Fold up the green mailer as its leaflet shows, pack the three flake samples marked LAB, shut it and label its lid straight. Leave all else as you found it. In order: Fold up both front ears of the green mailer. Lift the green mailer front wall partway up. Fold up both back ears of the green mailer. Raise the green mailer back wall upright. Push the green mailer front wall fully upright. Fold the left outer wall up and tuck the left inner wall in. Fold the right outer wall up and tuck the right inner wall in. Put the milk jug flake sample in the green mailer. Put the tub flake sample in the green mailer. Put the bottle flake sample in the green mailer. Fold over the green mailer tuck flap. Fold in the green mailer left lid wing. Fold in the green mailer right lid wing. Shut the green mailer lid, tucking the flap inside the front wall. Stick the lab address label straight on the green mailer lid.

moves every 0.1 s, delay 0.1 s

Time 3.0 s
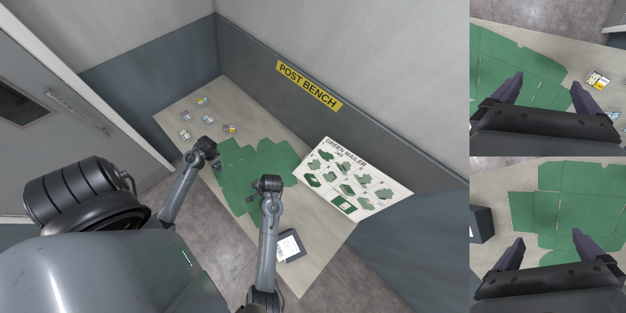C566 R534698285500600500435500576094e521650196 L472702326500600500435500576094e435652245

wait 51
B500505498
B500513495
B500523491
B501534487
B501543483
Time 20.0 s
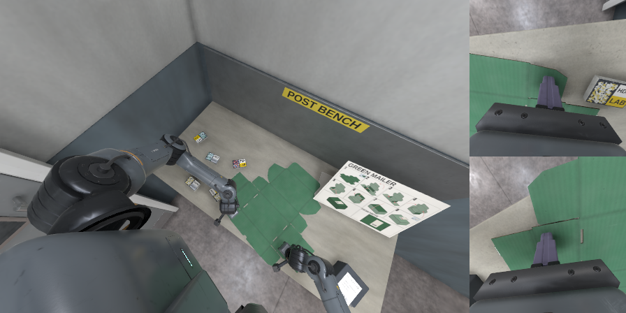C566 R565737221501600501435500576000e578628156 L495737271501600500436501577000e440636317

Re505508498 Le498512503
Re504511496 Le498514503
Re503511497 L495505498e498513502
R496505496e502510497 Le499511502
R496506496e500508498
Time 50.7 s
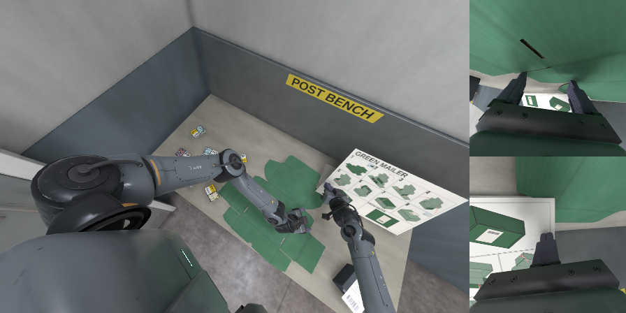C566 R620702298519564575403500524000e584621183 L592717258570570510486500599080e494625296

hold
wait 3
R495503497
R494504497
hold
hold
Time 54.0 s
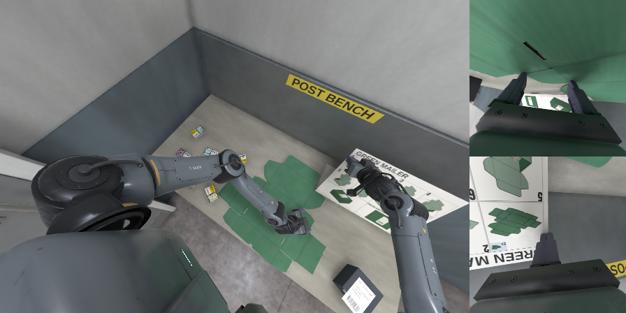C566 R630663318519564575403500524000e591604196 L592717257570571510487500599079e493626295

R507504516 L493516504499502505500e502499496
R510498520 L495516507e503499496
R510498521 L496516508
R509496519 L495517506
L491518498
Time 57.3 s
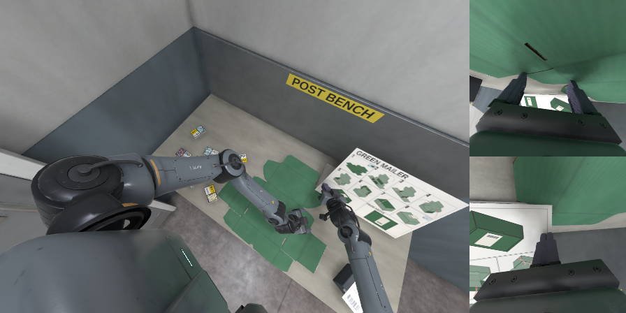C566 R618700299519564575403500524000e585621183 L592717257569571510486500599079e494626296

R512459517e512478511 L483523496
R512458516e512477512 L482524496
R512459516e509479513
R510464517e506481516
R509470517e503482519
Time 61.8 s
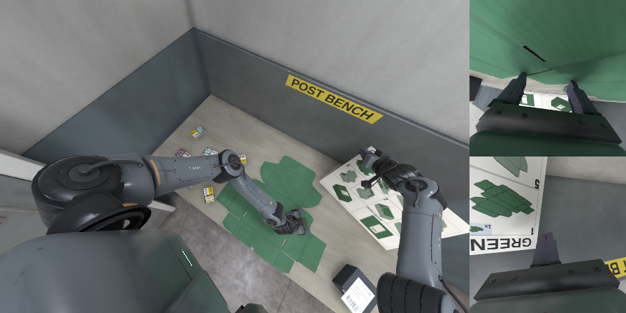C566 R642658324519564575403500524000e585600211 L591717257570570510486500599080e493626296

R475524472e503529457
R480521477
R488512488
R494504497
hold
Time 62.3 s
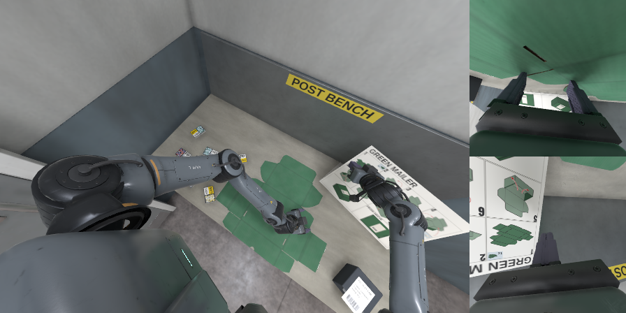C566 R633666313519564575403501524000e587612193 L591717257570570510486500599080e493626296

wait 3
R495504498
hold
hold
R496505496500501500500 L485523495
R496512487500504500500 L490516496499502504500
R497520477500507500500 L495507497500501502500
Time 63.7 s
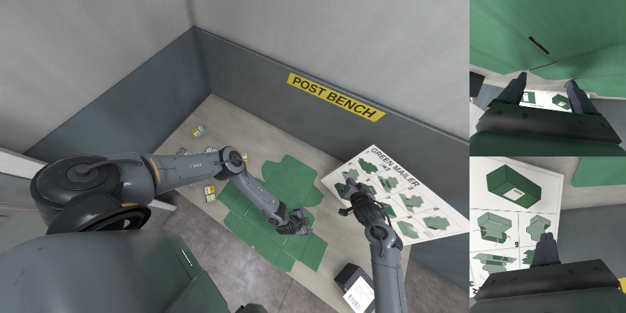C566 R635681296535562570410501545000e584623177 L592712257570570510486499599080e494623298

R521536461502515499500 L500495500
R523536462502516499500 L500498500
R524534467502515499500
R523528483501511499500
R521520498500506499500 L500501500
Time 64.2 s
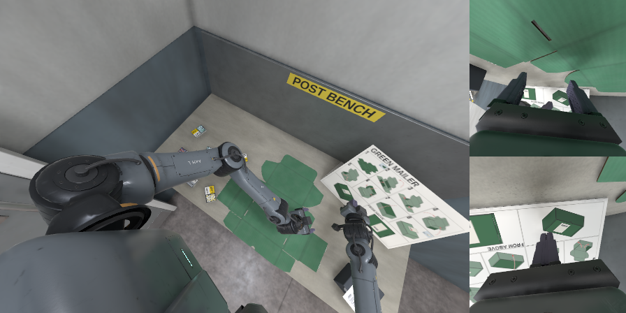C566 R646701275555559559427500568000e577631170 L592709257570570510486500599080e494622301

R517510510500503500500 L500501500500500500460
R513503515 L500501500500500500460
R510501516500500500500 L500500500500500500460
R509501517
R508501518
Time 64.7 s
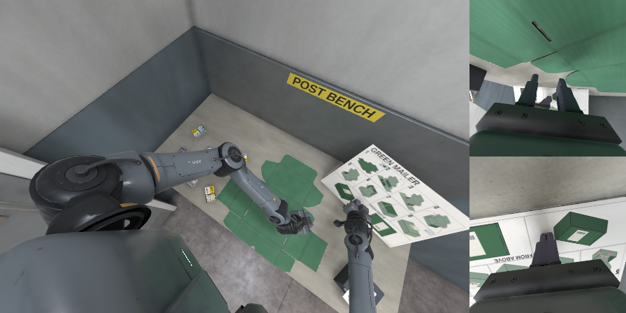C566 R656706278559558556432500573000e576630183 L592709257570570510486500599030e494622301

R506501518
R502501512
R499501506
hold
hold
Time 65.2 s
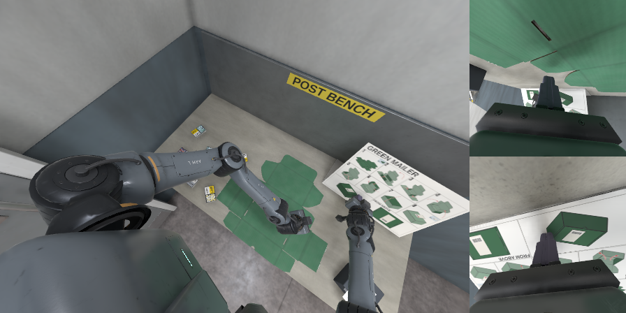C566 R659706283559558556431500573000e576628193 L592709257570570510486500599000e494622301

hold
hold
Re504495501
hold
Re506494502
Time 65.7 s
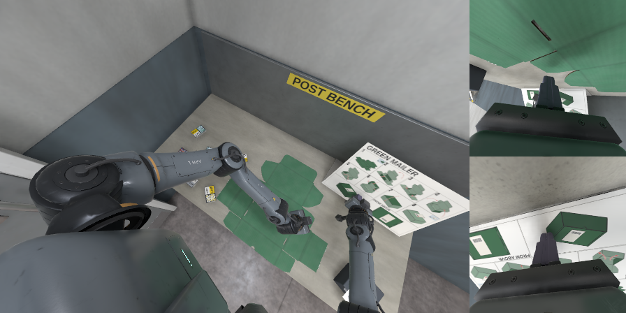C566 R659706283559558556431500572000e576627193 L592709257570570510486500599000e494622301

hold
R499501500e506494500
R492501495e508497486
R482500491500499500500e507502471
R470500490500498500500e505505465
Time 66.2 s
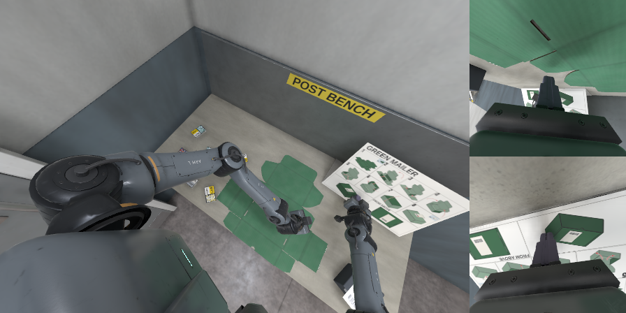C566 R656706282559558556431500572000e579625191 L592709257570570510486500599000e494622301

R462501495500498500500
R459503508500498500500
R460504522500497500500
R460504529
R461504529500498500500
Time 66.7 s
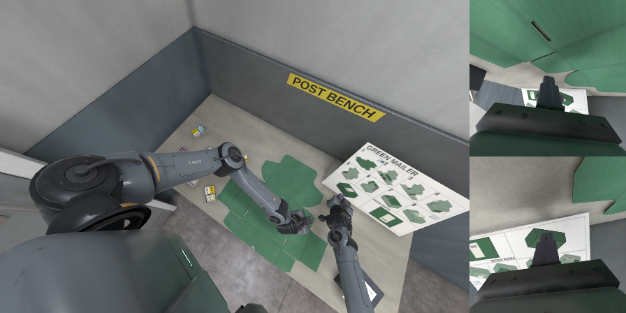C566 R635707286556558559428500569000e578629180 L592709257570570510486500599000e494622301

R461504528500498500500e490506518
R464504529500498500500
R478504534500497500500
R494505537500497500500
R506503532
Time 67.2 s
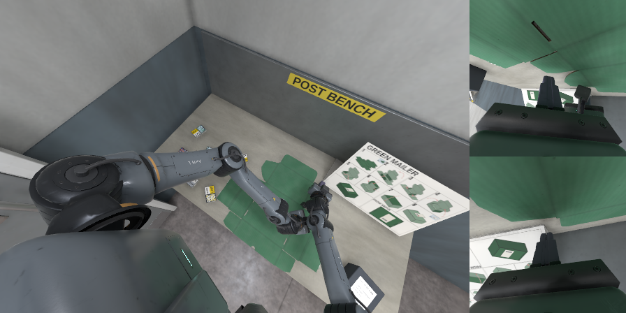C566 R618710304554558561425500566000e572632192 L592709257570570510486500599000e494622301

R511502523500499500500
R512502508
R513500496
R513500488
R514500486
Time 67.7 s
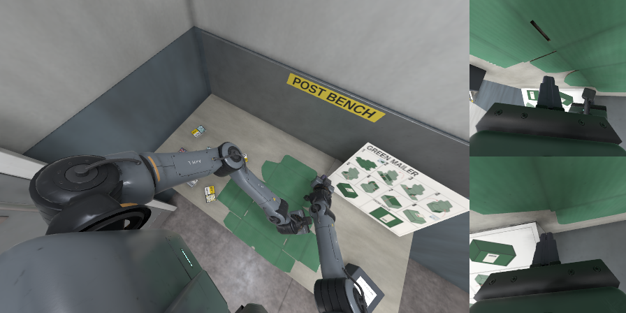C566 R624710310553558562424500565000e567629206 L592709257570570510486500599000e494622301

R514500486
R512500486
R498496490e509500484
R483492493e510501477
R479487486
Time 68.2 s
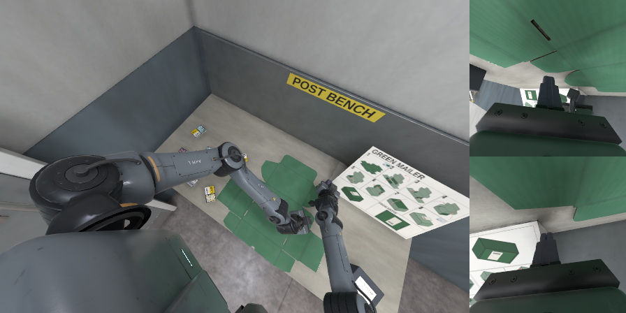C566 R627709304553558562424500565000e571630199 L592709257570570510486500599000e494622301

R482483475
R487484474
R491487481
R495493492
R499498498
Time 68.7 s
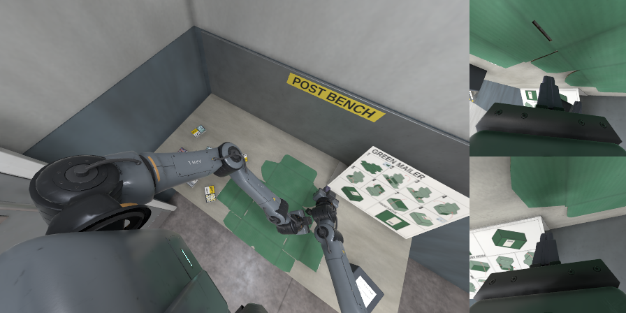C566 R619701293553559562424500565000e577630179 L592709257570570510486500599000e494622301

hold
R500500500
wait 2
R501500501
R502499501
R503497502
R503497502
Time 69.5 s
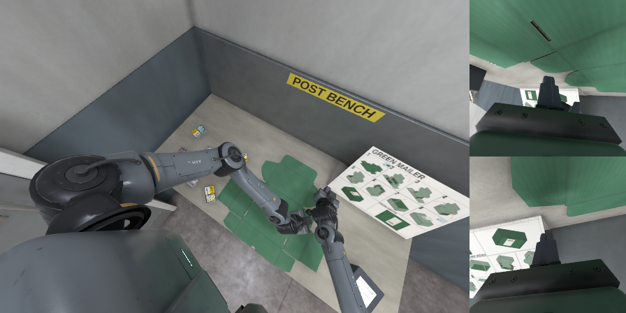C566 R619701293553558562424500565000e578630179 L592709257570570510486500599000e494622301

hold
hold
hold
R500499500 L500499500
R500493500e502491501 L500493500e501492499
R500484500e502482501 L500484500e501483499
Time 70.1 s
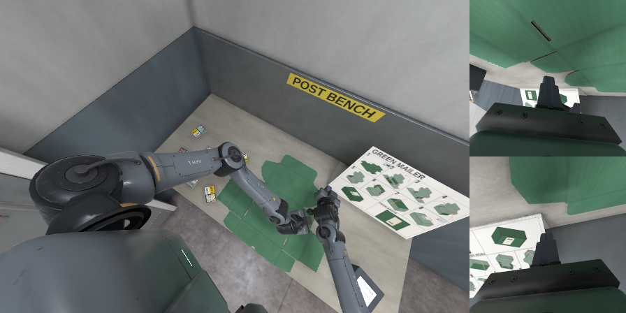C566 R620700294553558562424500565000e578629179 L592709257570570510486500599000e494622301

R501477500e501478499 L501477500e500478500
R500475500e501478498 L500474501e499478502
R500476500e501478498 L500476501e499478502
R500479500e500479500 L500479500e500480500
R500482499e499480500 L500481499e501480498
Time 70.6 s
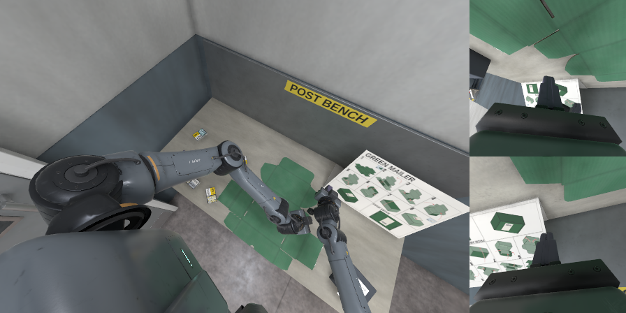C566 R620699294553558562424500565000e579628179 L592707257570570510486500599000e494622302

R500486499e498481502 L500486499e501481496
R500494500e498489502 L500494500e501489496
hold
L499500500
hold
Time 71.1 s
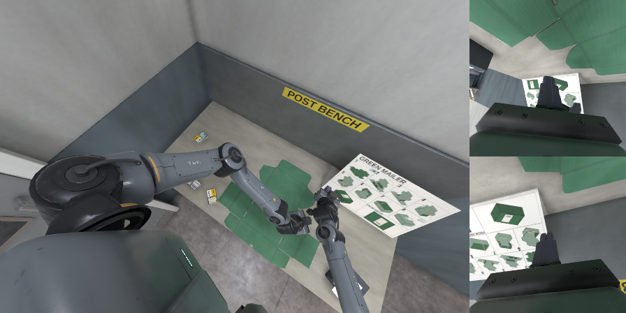C566 R620701293553559562424500565000e578629179 L592709257570570510486500599000e494622300

hold
L500500500
L497502499499499501500
L488508498497498504500
L474516497494495508500e490507505
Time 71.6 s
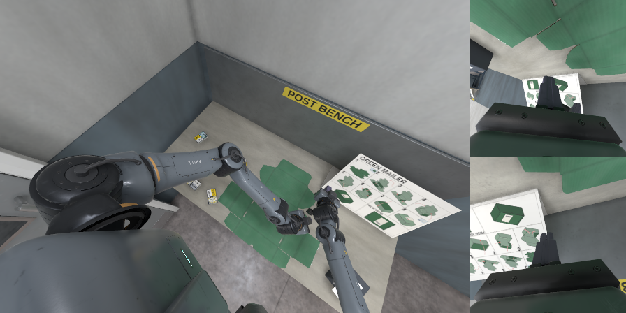C566 R620701294553558562424500565000e578629179 L591709257570571510485500599000e494623300

L460523495491493511500e485510507
L449525493489490514500e478514508
L437526492488488517500e472517508
L429523493488487519500e468517509
L424518495489486520500e465517509
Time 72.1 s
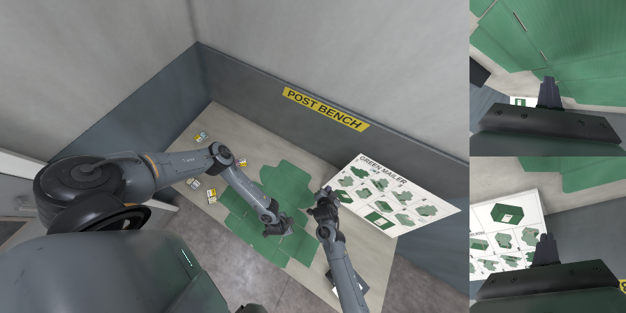C566 R620701294553558562424500565000e578629179 L567721254550586506469512594000e483629304

L423512498490486520500e462517508
L424507501492487518500e460515507
L428502506495487517500e461512506
L433497510497488515500
L442495512499491512500
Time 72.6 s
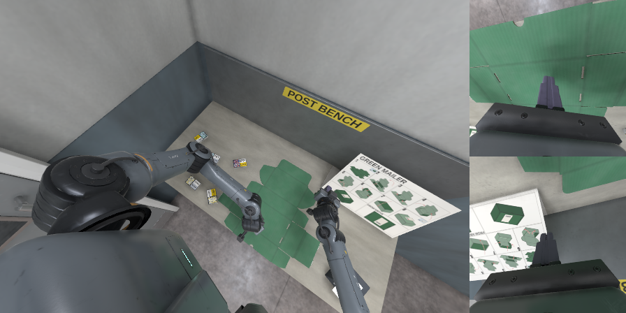C566 R620701294553558562424500565000e578629179 L526727254517598499441511580000e462637309

L452495512500493510500
L463495511501494508500
L475495509501496505500
L487497505500498503500e491502499
L495500502
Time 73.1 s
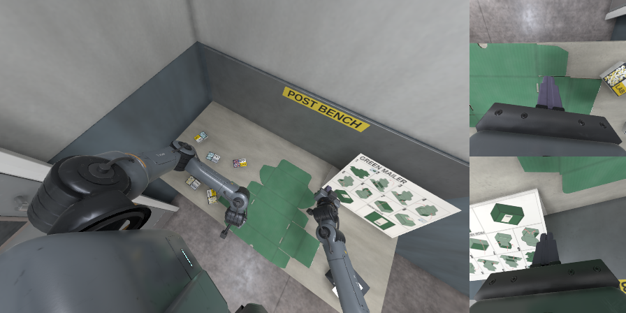C566 R620701294553558562424500565000e578629179 L502724260501600500430501572000e448639312

hold
L500500500
hold
hold
R498502499499499501500
R492507495498499504500
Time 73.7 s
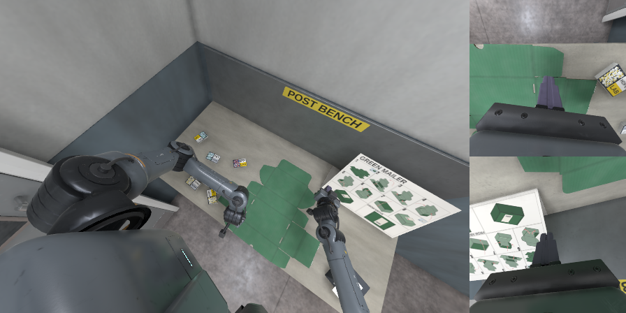C566 R620701294553559562424500565000e578629179 L500723260500600500430500571000e447639312

R485513490497498507500e503498493
R479519483494498510500e506495491
R474523476492497513500e506495488
R467527468490497516500e505495485
R463529458487498517500e506495484
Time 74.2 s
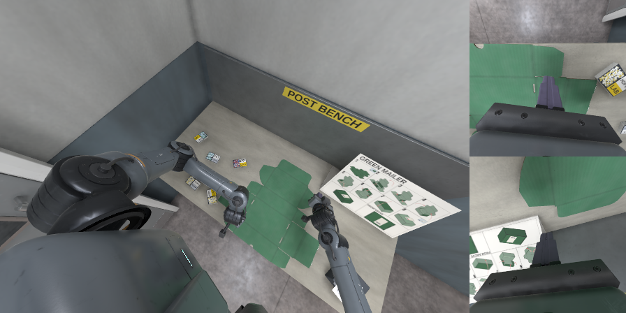C566 R609710285538573557422492562000e580628175 L500723261500600500430500571000e447639312

R461527450484499516500e507494483
R462523443482500516500e506493482
R464518437481500515500e506492482
R468513433481501513500e505491483
R472509434481501511500e504492484
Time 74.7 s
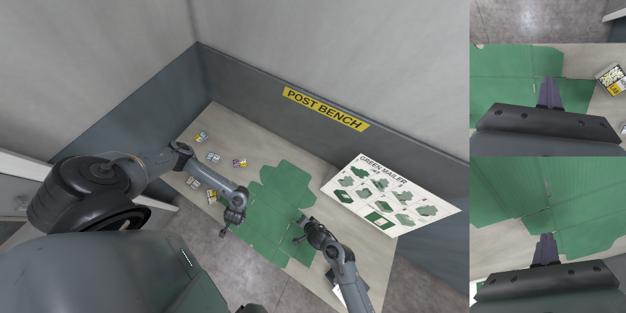C566 R588723254513594530424489565000e583624165 L500723261500600500430500571000e447639312

R477504439482501509500e504493487
R483500446485502506500e503494489
R489498457488501504500
R492498470491501503500
R496499484494501502500
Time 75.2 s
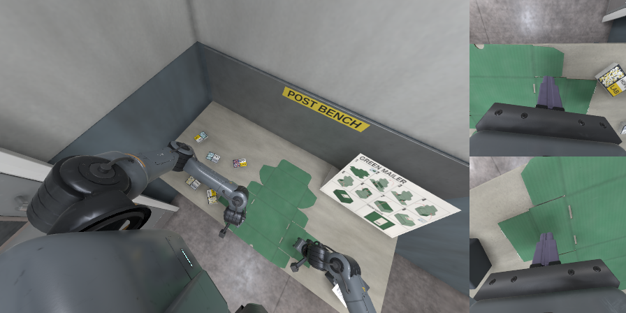C566 R578724225501600503427498568000e585621157 L500724260500600500430500571000e447639312

R499500494
R500500499
hold
hold
R500505500 L500505500
R500510500 L500510499501500500500
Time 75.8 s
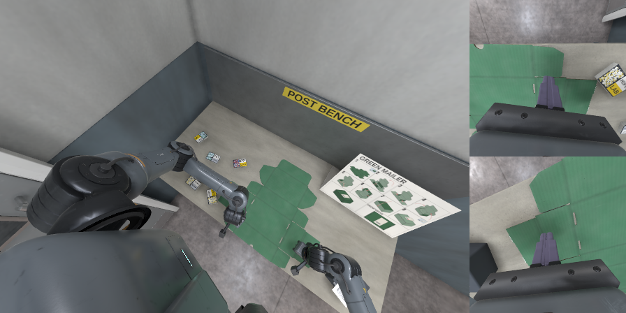C566 R577724222500600500427500569000e585620156 L500724260500600500430500571000e447639312

R499514499 L499514498
R499516499 L500516498
R499517499 L500517499
R499516499 L500515499
R499513499500499500500 L500512499
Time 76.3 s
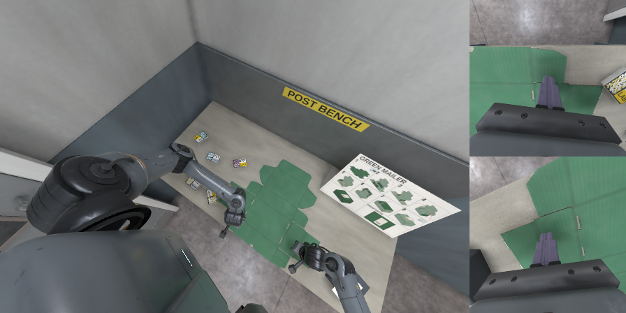C566 R577731222500600500428500569000e583623158 L500732260500600501430499571000e447640310

R500510500 L500510499
R500509500 L500509500
R500509500 L500509500
R500505500
L500502500
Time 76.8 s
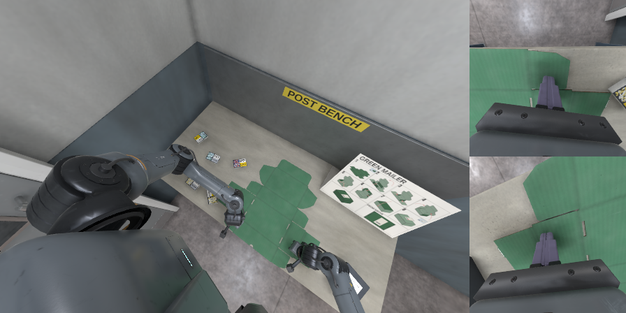C566 R577737222500600500427500568000e581626159 L500738260500600500430500571000e447641309

hold
hold
R495503503500502499500 L499503509500501500500
R490504505500504499500 L499504518500503500500
R485505507501505501500 L497504527501505500500e499491515
R482505508501506501500 L496504531501506500500e499489517
